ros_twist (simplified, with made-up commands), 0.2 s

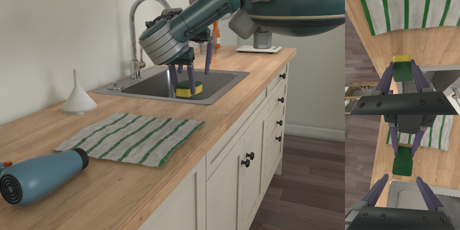R 330 25 1034, -12 32 -94, 94 34 0, 80. L 300 105 992, 12 -32 -94, 94 34 0, 43. Camera -398 922 1280, 64 -69 -33, -74 -67 -3

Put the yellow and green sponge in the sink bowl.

right_twist: {linear: {x: -0.012, y: 0.037, z: -0.050}, angular: {x: 0.00, y: 0.00, z: 0.00}}
right_gripper: {position: 0.080}
left_twist: {linear: {x: 0.000, y: 0.000, z: 0.000}, angular: {x: 0.00, y: 0.00, z: 0.00}}
left_gripper: {position: 0.040}
